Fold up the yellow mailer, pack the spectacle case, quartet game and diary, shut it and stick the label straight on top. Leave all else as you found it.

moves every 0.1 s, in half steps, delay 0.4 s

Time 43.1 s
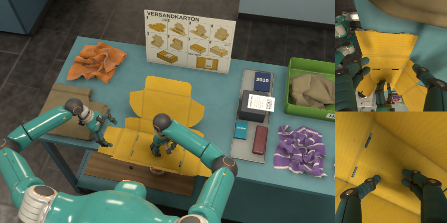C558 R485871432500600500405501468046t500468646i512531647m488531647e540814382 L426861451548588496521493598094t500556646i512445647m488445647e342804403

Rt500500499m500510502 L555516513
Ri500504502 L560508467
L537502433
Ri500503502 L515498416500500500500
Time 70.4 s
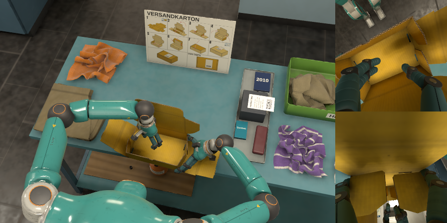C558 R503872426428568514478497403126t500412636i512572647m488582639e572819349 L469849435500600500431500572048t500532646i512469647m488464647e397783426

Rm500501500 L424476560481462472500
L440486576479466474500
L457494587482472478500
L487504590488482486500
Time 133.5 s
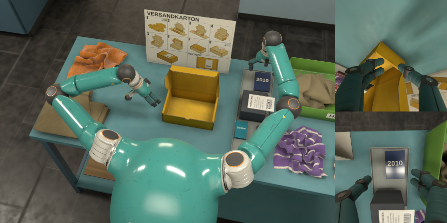C558 R600847518503599514598500479086t500448646i512551646m488551646e605803437 L473842482540591511459507591029t500524645i512477646m488477646e378806463

L473486504522556481500
L474488506522556481500
L474488506523556482500
L478488504521552483500
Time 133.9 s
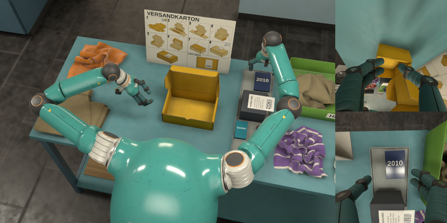C558 R600847518503599514598500479086t500448646i512551646m488551646e605803437 L468839483556583505501493600029t500524645i512477646m488477646e368802451

L482490504518544487500
L490494503510526493500
L496498500
hold
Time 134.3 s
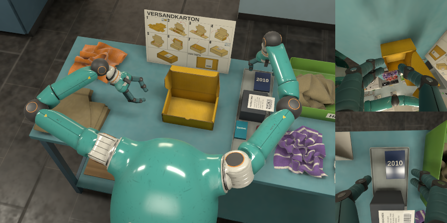C558 R600847518503599514598500479086t500448646i512551646m488551646e605804437 L462836484566574492540475588029t500524645i512477646m488477646e364805445

hold
hold
hold
hold
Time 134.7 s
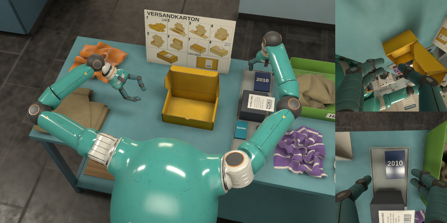C558 R600847518503599514598500479086t500448646i512551646m488551646e605803437 L460834484569571483555465576029t500524645i512477646m488477646e365810446

R500498500
hold
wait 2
R507530501494500501500
R512560501487500502500
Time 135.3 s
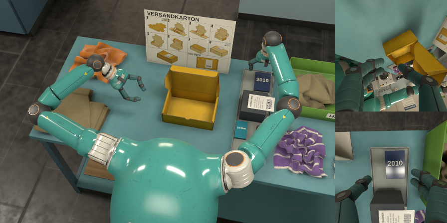C558 R600847518503599514598500479086t500448646i512551646m488551646e605803437 L460834484569571483555465576029t500524645i512477646m488477646e365810446

R514578502484500503500
R516580501484500503500
R511566499488502503500
R504544500
R502528499
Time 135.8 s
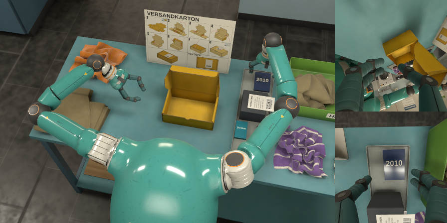C558 R601853518502600509598500479086t500448646i512551646m488551646e603806439 L459834484568571483555465576029t500524645i512477646m488477646e365810446

R500520500
R501510502
R500506500
R500506500
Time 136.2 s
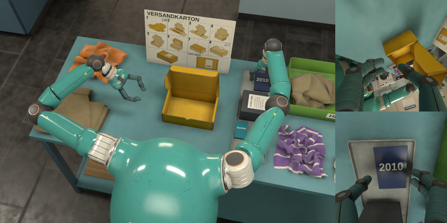C558 R603867518499600500598501479086t500448646i512551646m488551646e596811443 L459834484568571483555465576029t500524645i512477646m488477646e365810446

hold
Ri500500501
R496504502
R492502502
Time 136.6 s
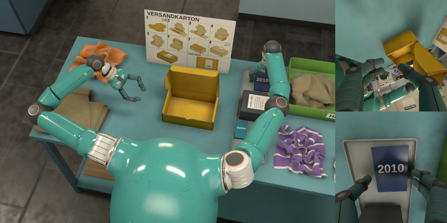C558 R603869518500600500598500479087t500448646i512552646m488552646e596812443 L459834484569571483555465576029t500524645i512477646m488477646e365810446

R487502502i500499501
R486502502
R488502503i500497501
R494502501i500498500
R496504500
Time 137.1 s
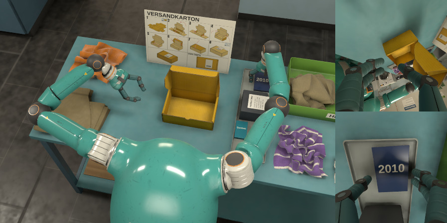C558 R603869518501600500598499478088t500448646i512553647m488553646e596812443 L459834484569571483555465576029t500524645i512477646m488477646e365810446

R500508500
R500508500
R500508500
hold
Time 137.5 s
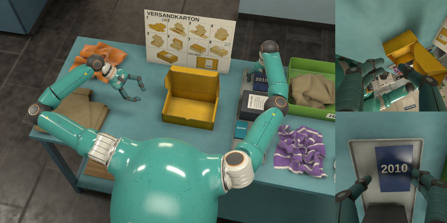C558 R600870519500600500598500479087t500448646i512552647m488552646e596812444 L459834484569571483555465576029t500524645i512477646m488477646e365810446

Ri500500499
hold
hold
Rt500504500i500495500m500495500
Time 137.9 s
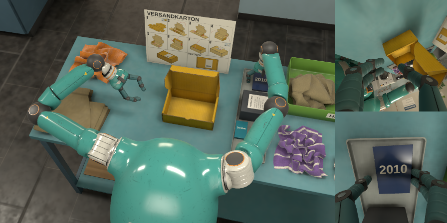C558 R600871519500600500598500479087t500448646i512551647m488552646e596813444 L459834484569571483555465576029t500524645i512477646m488477646e365810446

Rt500512500i500487501m500487501
hold
Ri500494500m500494500
Rt500494500i500501500m500500499
Rt500501500i500495500m500495500
Rt500510499i500489499m500490499
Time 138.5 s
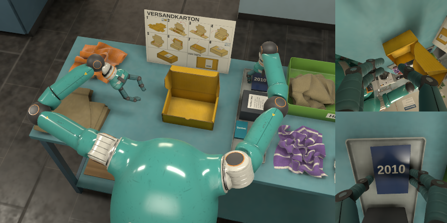C558 R600871519500600500598500479074t500454646i512545647m488546647e596813444 L460834484569571483555465576029t500524645i512477646m488477646e365810446

Rt500519498i500482498m500484499
Rt500518498
Rt500520497i500482498m500483498
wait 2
Rm500483498
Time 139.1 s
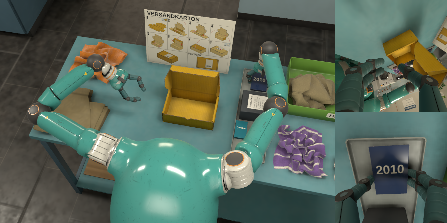C558 R600871519500600500598500479069t500455645i512542646m488542646e596813444 L459834484569571483555465576029t500524645i512477646m488477646e365810446

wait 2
R500488500
R497472499
R494448496500500500500
R489432492
R486420489
R483420484
R481434465
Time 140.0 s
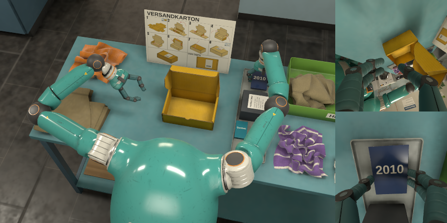C558 R600867518500600500598500479069t500455645i512541646m488541646e596811444 L460834484569571483555465576029t500524645i512477646m488477646e365810446

R485454441
R486476416
R485492396
R484498388498502501500
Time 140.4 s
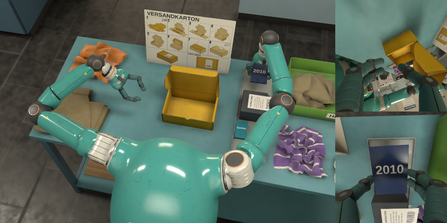C558 R597850515500600501598500479069t500455645i512541646m488541646e599804442 L459834484569571483555465576029t500524645i512477646m488477646e365810446

R484498388
R484500388496502502500
R486500387
R484498388
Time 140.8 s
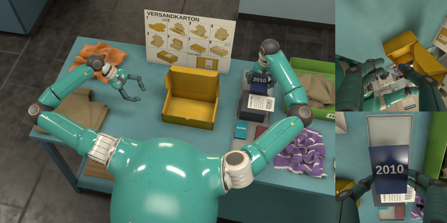C558 R593845496501600501598499478069t500455645i512541646m488541646e613803428 L460834484569571483555465576029t500524645i512477646m488477646e365810446

R481498391499502503500
R473500407
R458500431
R432502473
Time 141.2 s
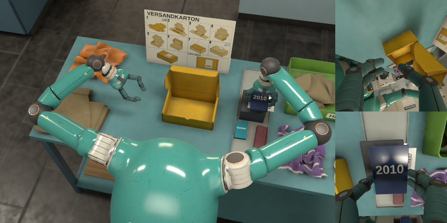C558 R590845471501600501597499477069t500455645i512541646m488541646e624801409 L460834484569571483555465576029t500524645i512477646m488477646e365810446

R408502511 L501500502
R398502527e463534609
R396504528497500499500e456526608
R398502527e446510604
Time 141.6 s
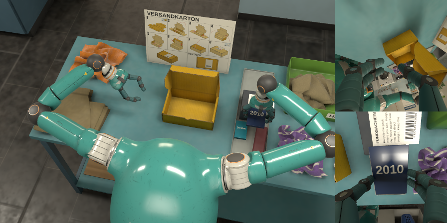C558 R582845453501600501597500476069t500455645i512541646m488541646e628795394 L460834484569571483555465576029t500524645i512477646m488477646e365810446

R396502528e439498596
R398502527e435498587
R398502527501502502500e428494581
R409502524e434484565
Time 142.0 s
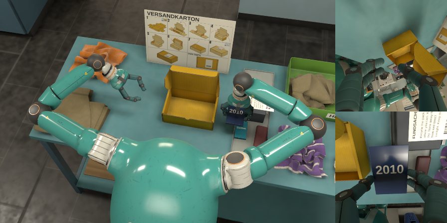C558 R559845459501600500597499476069t500455645i512541646m488541646e622802415 L460834484568571483555465576029t500524645i512477646m488477646e365810446

R425502519e442486550
R456500510
R487500504
hold
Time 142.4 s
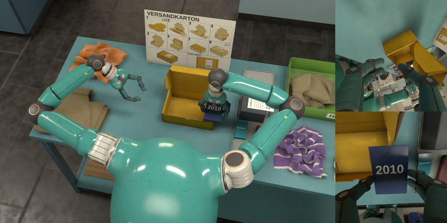C558 R537846465501600500597499476069t500455645i512541646m488541646e607801435 L460834484568571483555465576029t500524645i512477646m488477646e365810446

hold
R476508525
R453518549500498500500
R443532561
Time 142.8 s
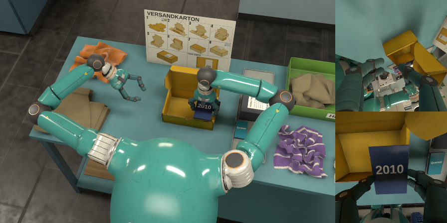C558 R529846467500600500597500475069t500455645i512541646m488541646e598800442 L460834484568571483555465576029t500524645i512477646m488477646e365810446

R446546559
R462572541
R481592520
R495580507
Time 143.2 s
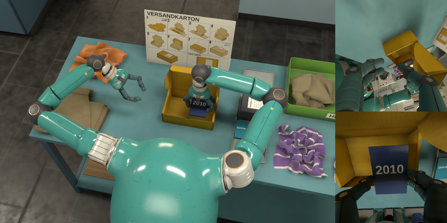C558 R522849474500600500597500476069t500455645i512541646m488541646e593801446 L460834484568571483555465576029t500524645i512477646m488477646e365810446

R500554500
R502530499
R499516498
R500506500
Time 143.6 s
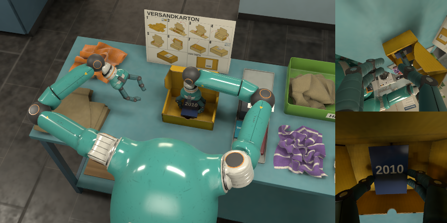C558 R515865481501600499597499476069t500455645i512541646m488541646e583809451 L460834484568571483555465576029t500524645i512477646m488477646e365810446

R500502500
hold
hold
Rt500510499i500491499m500492499
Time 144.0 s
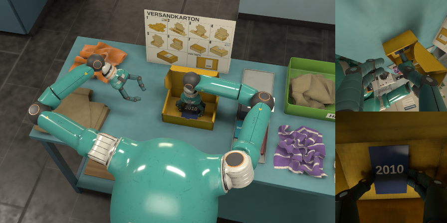C558 R515871481500600500597500476069t500455645i512541646m488541646e583814451 L460834484569571483555465576029t500524645i512477646m488477646e365810446

Rt500501500i500500501m500500501
Rt500499500i500502500m500502500
Rt500498500i500503500m500503500
Rt500497500i500504500m500504500
Rt500494500i500509500m500509500
Ri500510500m500510500
Rt500498500i500510500m500509500
Ri500507500
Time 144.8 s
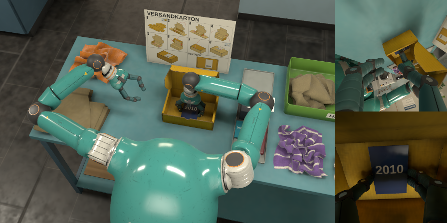C558 R515871481500600500597500476073t500452645i512543646m488543646e583814451 L460834484569571483555465576029t500524645i512477646m488477646e365810446

Rm500503500
hold
R500500500i500501500m500500499
R500490500m500499500
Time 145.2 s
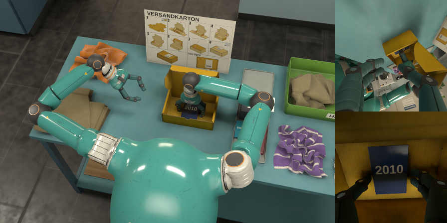C558 R515871481500600500597500476087t500447645i512551647m488552647e583814451 L460834484569571483555465576029t500524645i512477646m488477646e365810446

R500470500i500499500m500498500
R500442500i500498500m500497500
R500414500i500497500
R511410486
R527426460
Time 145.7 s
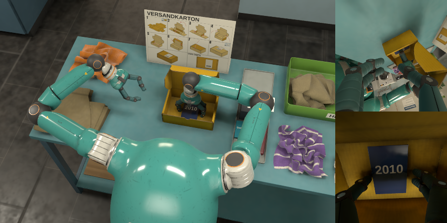C558 R515871481500600500597500476089t500448645i512554647m488554646e583813451 L460834484569571483555465576029t500524645i512477646m488477646e365810446

R549448445
R570468447
R584482453
R592490460
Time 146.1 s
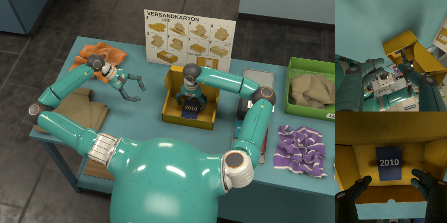C558 R516855480500600500597500476086t500448645i512552647m488551646e585805451 L460834484569571483555465576029t500524645i512477646m488477646e365810446

R594494464e578486427
R597494462
R596492460
R596492456500502500500
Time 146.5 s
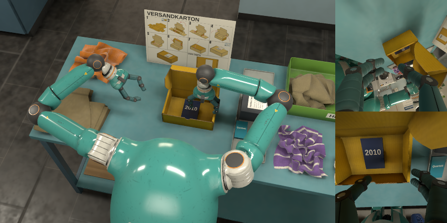C558 R531846469500600501597500476086t500448645i512552647m488551646e599801442 L460834484569571483555465576029t500524645i512477646m488477646e365810446

R596490454500504500500
R595488452497504499500
R595490452497504499500
R594496455500504500500
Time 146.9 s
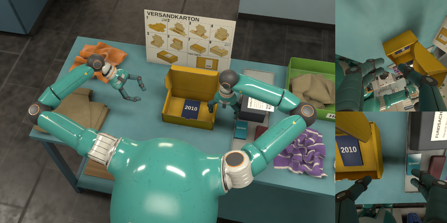C558 R552844460500600500597500476086t500448645i512552647m488551646e616798424 L460834484569571483555465576029t500524645i512477646m488477646e365810446

R588504458
R577508461
R552506475
R524504491
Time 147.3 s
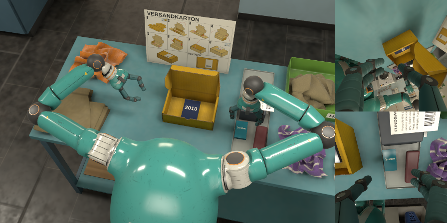C558 R573842450500600500596500473086t500448645i512552647m488551646e627791398 L460834484569571483555465576029t500524645i512477646m488477646e365810446

hold
R500500500
hold
R500502500 L500502500
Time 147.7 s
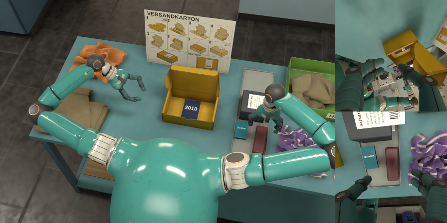C558 R590843442500600500596500473086t500448645i512552647m488551646e628783377 L460834484569571483555465576029t500524645i512477646m488477646e365810446

hold
R500502500e501488502 L500504500e501502497
R500502500e501478502 Le502496495
Re501476502 Le501488493
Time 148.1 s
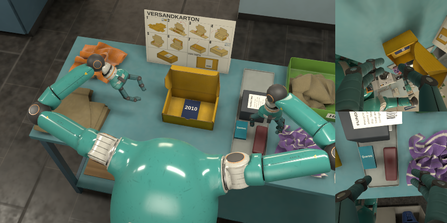C558 R590843441500600500596500473086t500448645i512552647m488551646e628783376 L460834484569571483555465576029t500524645i512477646m488477646e365810446

Re500480504 Le501488493
R500502500e500478504 Le503486492
Re500476504 Le505484491
Re500476504 Le506484488
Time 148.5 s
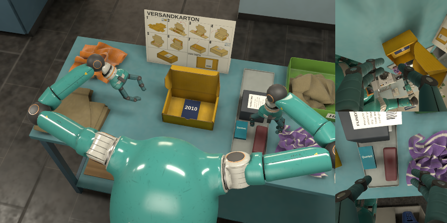C558 R590844442500600500596500473086t500448645i512552647m488551646e628780377 L460834484569571483555465576029t500524645i512477646m488477646e365809446

Re497478504 Le507486488
R500500500e496480502 Le509484487
Re496484500 L500502500e509486487
R500500500e495486498 L500498500e508488489
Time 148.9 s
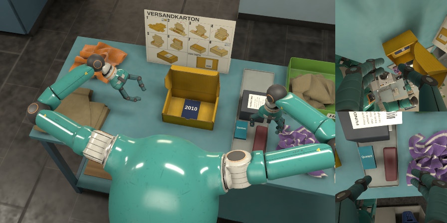C558 R590844441500600500596500473086t500448645i512552647m488551646e628775377 L460834484569571483555465576029t500524645i512477646m488477646e366806444

R499500498e495492498 Le507494492
R500498500e498496496 L500498500
Re500498496 L500496500502500499500
L500500500
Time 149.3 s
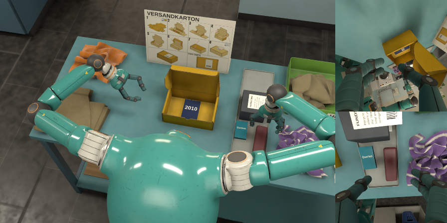C558 R590844442500600500596500473086t500448645i512552647m488551646e627771378 L460834484569571483555465576029t500524645i512477646m488477646e368803441

hold
R500496500
hold
hold
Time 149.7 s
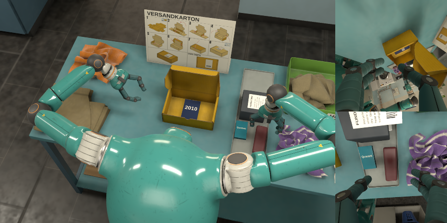C558 R590844441500600500596500473086t500448645i512552647m488551646e626770378 L460834484569571483555465576029t500524645i512477646m488477646e369802440

E500513
E500538
E500561
E500569
E500553
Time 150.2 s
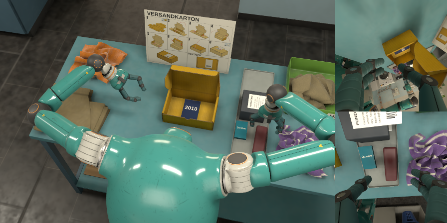C558 R590844441500600500596500473086t500448645i512552647m488551646e626770378 L460834484569571483555465576029t500524645i512477646m488477646e369802440

hold
hold
hold
hold
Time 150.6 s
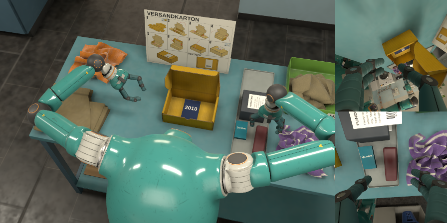C558 R590844441500600500596500473086t500448645i512552647m488551646e626770378 L460834484569571483555464576029t500524645i512477646m488477646e369802440

hold
hold
R499522498i500498500m500497500
R497546499t500508500i500495500m500494500
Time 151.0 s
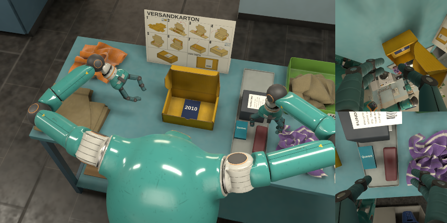C558 R590843441500600500596500473086t500448645i512552647m488551646e626770378 L460834484569571483555464576029t500524645i512477646m488477646e369802440

R497562499t500509500i500495500
R497568499500502500500t500503500i500495500m500494500
R497570499t500500501i500495500m500495500
R499566498t500499500i500495500
R499554498t500502500
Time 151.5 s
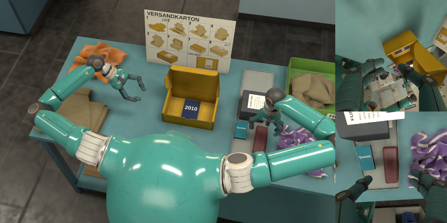C558 R590850441500600500596500473079t500452645i512549647m488548646e627772378 L460834484569571483555464576029t500524645i512477646m488477646e369802440

R499542498t500503499
R500534500t500501500i500498500m500498500e497512508
R500526500t500506500i500494500m500494500
R498514501t500501500i500501500m500500501
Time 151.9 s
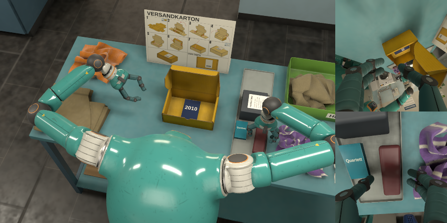C558 R590865441500600499596500472072t500454646i512543647m488542646e626780381 L460834484569571483555464576029t500524645i512477646m488477646e369802440

Ri500501500m500502500
Ri500502500m500502500
hold
R501504497t500504501i500496500m500496500
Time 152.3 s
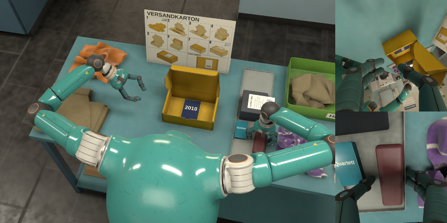C558 R589871441500600500596500472066t500457645i512540647m488540646e626783383 L460834484569571484555464576029t500524645i512477646m488477646e369802440

R501496497t500512501i500488500m500488500
R501486497i500488500m500488500
R500486500t500512500i500501500m500502500
Rt500502499i500498499m500498499
R496496502t500500499i500497499m500497499
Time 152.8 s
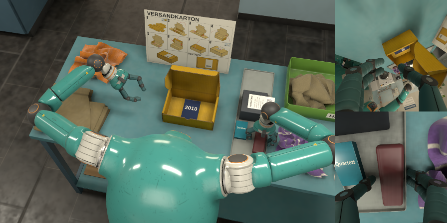C558 R589871441499600500596501472066t500458645i512541647m488542646e626783383 L460834484569571483555464576029t500524645i512477646m488477646e369802440

Rt500504498i500491499m500491499
Rt500506498i500491499m500492499
Rt500507498m500493499
Rt500508498i500493499m500493499
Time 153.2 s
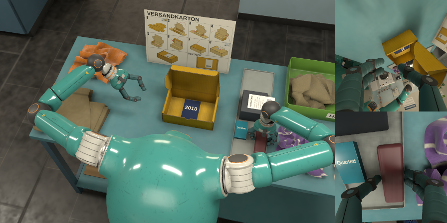C558 R589870441500600500596500472050t500470646i512536647m488537647e626782382 L460834484569571484555464576029t500524645i512477646m488477646e369802440

Rt500509498i500492499m500492499
Rt500510498
Rt500511498i500491499m500491499
R500498500i500490498m500490498
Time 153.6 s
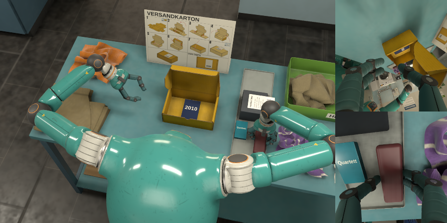C558 R589869441500600500596500472046t500470645i512532646m488533646e626782382 L460834484569571483555464576029t500524645i512477646m488477646e369802440

R500488500t500512497i500489498m500489498
R500472500t500513497i500488498m500488498
R496456502t500515497i500487498m500488498
R490442503
R488434503t500517495i500487497m500487497
R486434507500502500500
R476440509500510500500t500518494i500485496m500485497
